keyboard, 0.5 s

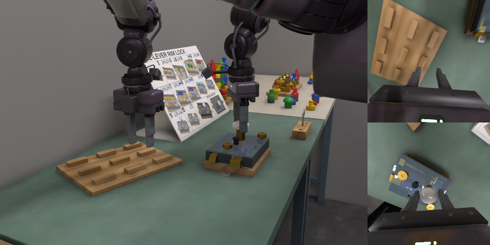R 146 268 884, 2 100 0, -10 0 100, 49. L -107 265 770, 1 100 0, 88 -1 -48, 39. Base. Camera 1208, -1 28 96, 100 2 0

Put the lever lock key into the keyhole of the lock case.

R> d9 r27 w7 e3
